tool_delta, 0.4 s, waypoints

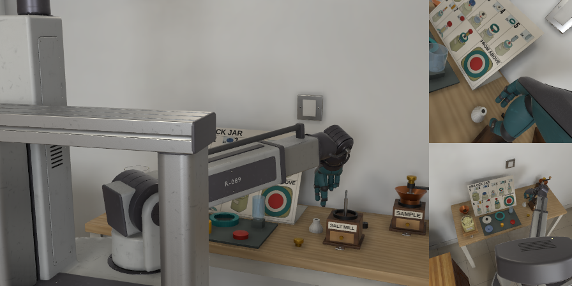R 319 491 1515, 0 100 0, 3 0 100, 32, tips 15 24 122, 24 71 123, 6 71 123, -9 31 78, -18 32 70. Base. Camera 594, 0 21 98, 100 0 0

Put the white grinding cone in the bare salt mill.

R501503530499500465501t500500500i500501501m500500500r500500500l500500500 B500500500
